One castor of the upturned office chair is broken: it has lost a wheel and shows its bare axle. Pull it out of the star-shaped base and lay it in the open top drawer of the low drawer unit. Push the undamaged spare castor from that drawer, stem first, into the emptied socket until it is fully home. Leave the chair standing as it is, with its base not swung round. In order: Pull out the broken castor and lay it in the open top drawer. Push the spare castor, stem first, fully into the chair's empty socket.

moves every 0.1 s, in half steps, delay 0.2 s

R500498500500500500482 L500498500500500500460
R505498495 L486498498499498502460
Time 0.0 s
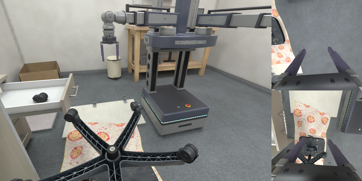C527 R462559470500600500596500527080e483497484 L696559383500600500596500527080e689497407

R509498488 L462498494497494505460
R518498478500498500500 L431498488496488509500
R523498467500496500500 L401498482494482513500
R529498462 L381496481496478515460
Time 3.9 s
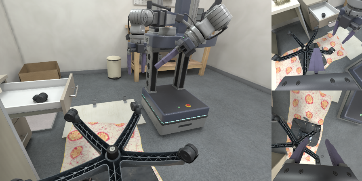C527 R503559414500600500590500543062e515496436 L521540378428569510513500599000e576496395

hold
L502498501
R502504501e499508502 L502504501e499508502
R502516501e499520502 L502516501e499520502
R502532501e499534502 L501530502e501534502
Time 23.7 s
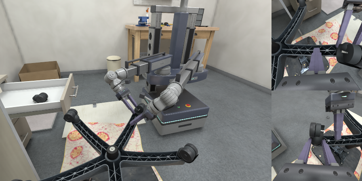C527 R505617412562567460446500416035e484574455 L498621390435574516524500597000e551574401

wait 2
R501494498499502498500
R503490497497502497500
R503486497495500495500
R505484495
R505480495494500492500
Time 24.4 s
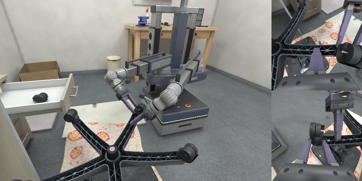C527 R505617412562567460446500416035e484574455 L498621390435574517524500597000e551574401

R505478495492500490500
R505474495
R505472497490500489500
R505468497490500489500
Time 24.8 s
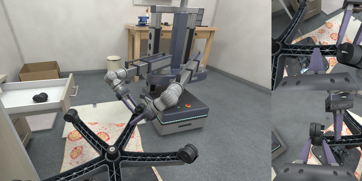C527 R506616411563566460446501416035e484574454 L498621389434573517524499597000e552574401

R504466499491500487500
R498482499495502495500
hold
R501494496
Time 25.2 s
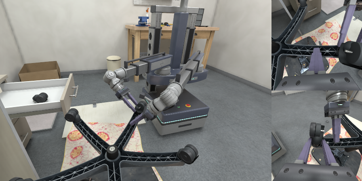C527 R506613411567561458446501416035e482574456 L498621390435574516524500597000e551574401

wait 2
R501492496 L500498500
R501486496e500490500 L500490500e496490501
R501476496e500480500 L500480500e496480501
R501464498e500470500 L500466500e498470501
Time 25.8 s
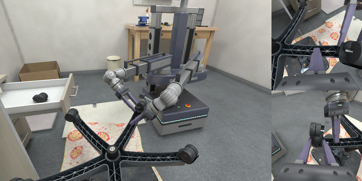C527 R506613411567561457446501416035e482574456 L498621390435574516524500597000e551574401

R502454501e499460502 L502456501e500460500
R501444502e498454501 L502448501e500454500
R501438502e495452503 L502440501e504452499
R500436500e493452502 L500438500e505452497
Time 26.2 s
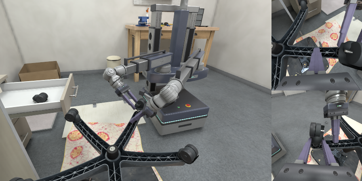C527 R506606411567561457445500416035e482566456 L498614390435574516524500597000e551566401

R500438500e496452501 L500440500e502452499
R500440500501500502500e496452501 L500440500e502452499
R502442501e498452501 L502442501e501452498
R502444501e498452499 L502444501e500452500
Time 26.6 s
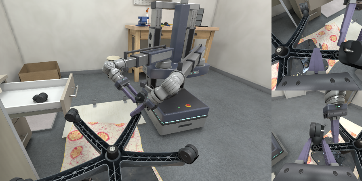C527 R506595411568559456445500416035e482556456 L497604390434573516524500597000e552556401

R502444501e498452499 L502444501e500452500
R502440501e498452501 L499440502e500452500
R500440500e498452501 L499440502e500452500
R499442502e498452501 L502442501e500452500
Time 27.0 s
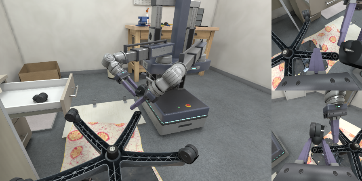C527 R506585411568559456445500416035e482546456 L498594390434573516524500597000e552546401

R499444502e498452499 L502444501e499452498
R502442501e498452499 L502442501e501452498
R502444501e498452499 L500444500e498452499
R502442501e498452499 L500444500e499452498
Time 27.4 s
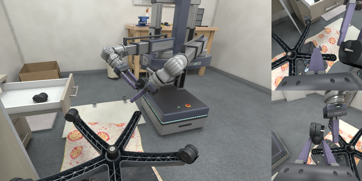C527 R506576411568559456445500416035e482539456 L498585390434573517524500597000e552539401

R502444501e498452499 L502444501e498452499
R502444501e498452499 L502444501e500452500
R502442501e498452499 L502442501e500452500
R500442500e498452499 L500444500e498452499
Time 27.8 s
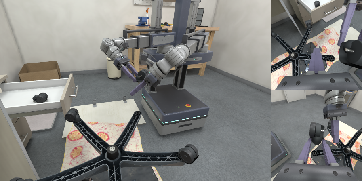C527 R506565411568559456445500416035e482526456 L498574390434573516524500597000e552526401

R500448500e499452498 L502448501e496452499
R502456501e503454497 L502456501e494454500
R502468501e502466499 L501468502e494466500
R502480501e500482500 L499482502e496482501
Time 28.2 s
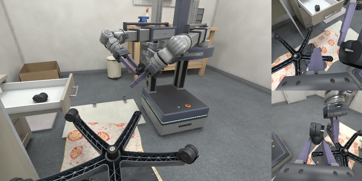C527 R506555411567560456445500416035e482516456 L498564390435574516524500597000e551516401

hold
hold
hold
R491500504497496505500 L510498501498500499500
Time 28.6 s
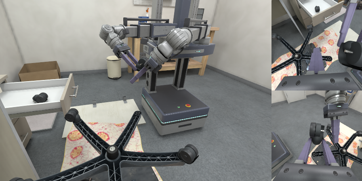C527 R506552411567560456445500416035e482514456 L497561390435575516524500597000e551514402

R478504505491492512500 L521500499
R461508506485486519500 L533502500497500497500
R450510508479482525500 L539504500497500495500
R446512508478480527500 L543504501497500495500
R446514510480480530500 L545504502497500497500
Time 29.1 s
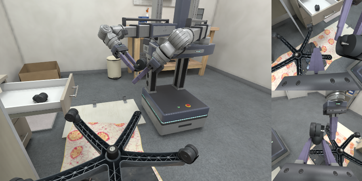C527 R502554411565562456450491414035e480514456 L501562390436575515524501597000e554514402

R443514512480478530500 L545504502495500497500
R445512512480478528500 L545504504495500495500
R445512512482478528500 L545504504497500495500
R445512512482476528500 L545504504497500495500
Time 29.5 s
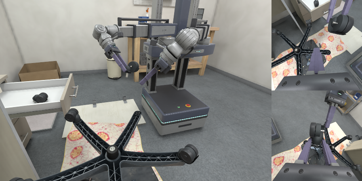C527 R489557413558568455469467411035e471514458 L510563390439578513524503597000e562514405

R445512512484474529500 L545504504495500495500
R443512514484474529500 L544506505495502495500
R444512516484476529500 L544506507496502493500
R444512516486474529500 L544506507498500493500
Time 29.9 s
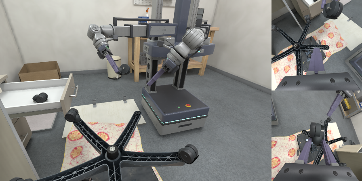C527 R478561416552573456492453412035e464514459 L519565391441580511524505597000e568514407

R444510516487474527500 L544504507497500495500
R444510516487472527500 L545504508497500495500
R443510518488472528500 L545506510496500493500
R443510520489472526500 L543506511496500493500
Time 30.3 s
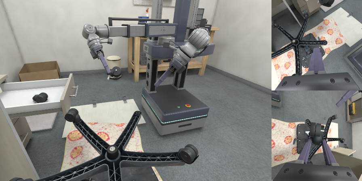C527 R466564419545578456518444419035e458514461 L528566392445583509525506597000e574514410

R443510520491470527500 L543506511498500493500
R445510521491470527500 L544506512498500493500
R445508521491470527500 L542506513498502493500
R445508521491470527500 L542506515496502493500
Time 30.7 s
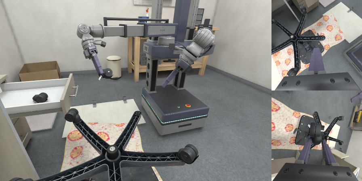C527 R456566422540582458541444428035e452514462 L535568394448585508525507596000e578514412

R445508521493468525500 L542506515498500491500
R444508523495468526500 L543506518498500491500
R444508523496468524500 L541506517498500491500
R444506523496468524500 L540506519496502493500
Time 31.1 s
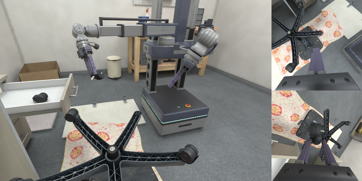C527 R443569426532586462567450445035e443514464 L545570398454588506526507596000e584514417

R444506523494466523500 L540506519498502491500
R446506525496466524500 L540506521498502491500
R446506525498466524500 L540506521498500491500
R446506525498466522500 L539506523498500491500
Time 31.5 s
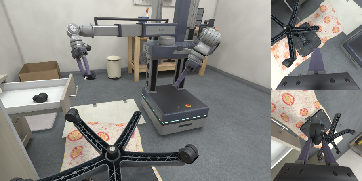C527 R431571431526590465585461465035e436514466 L552571401459591505528507596000e588514422

R445504527499464520500 L539506523498500491500
R445504527499464520500 L538506522498502491500
R445504527501464521500 L537506524499502489500
R448504525501464521500 L537506524499500489500
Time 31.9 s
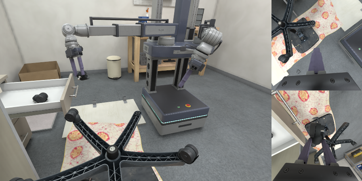C527 R420573436521593469596474487035e429514467 L560573406465593504528507596000e592514427

R447504527501464519500 L538506527498500491500
R447502527501464519500 L538504527498500491500
R447502527503464519500 L537504526499502489500
R447502527504464518500 L537504526499502489500
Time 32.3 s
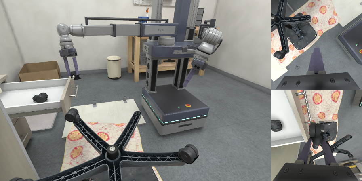C527 R409574441515595474598488512035e421514469 L567574411471596503529506595000e595514433

R447502529504462516500 L537504526499500489500
R447502529504462516500 L537504526498500491500
R449500530504462516500 L537502526498500491500
R449500530506462516500 L538502527499500489500
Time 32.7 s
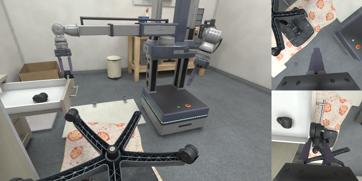C527 R398575447510597479593498537035e414514470 L574575416478598502530504595000e598514439

R449500530507462514500 L539502525499500489500
R449500528507462514500 L537502524499500489500
R449498530507462514500 L537502524500500492500
R451498530507462512500 L539500525500500492500
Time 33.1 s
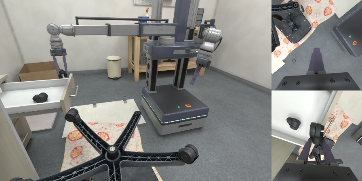C527 R387576452505599485580505560035e407514472 L582576421485599501531504595000e601514445

R451498530510462511500 L539500523498502491500
R451498530510462511500 L540500521499502489500
R451496530510462511500 L540500521498500491500
R450496532510462511500 L542500521498500491500
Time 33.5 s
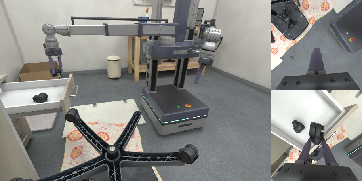C527 R377577458500600491560507580035e400514474 L589577426491600501531502595000e604514450

R451496530510460509500 L542500521500500492500
R453496529511462507500 L539500518500500492500
R461496523509468506500 L533500515500500494500
R470494519507476504500 L526498511499500496500
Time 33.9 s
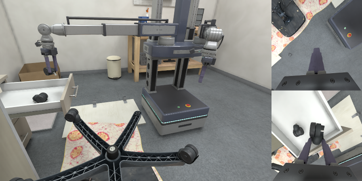C527 R367577465496600497536505593035e392514475 L597577431497600500531501595000e608514455

R485494510 L515498506
L506498502501500498500
hold
hold
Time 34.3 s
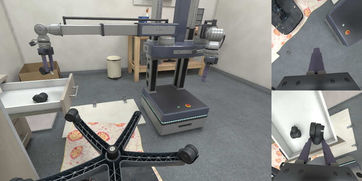C527 R361577468494600500523501597035e389514476 L601577433500600500531500595000e610514456

R502494501
hold
R502496501
R502502501e500508500 L500506500e500508500
R502516501e500522500 L502520501e500522500
R502532501e500536500 L502536501e500536500
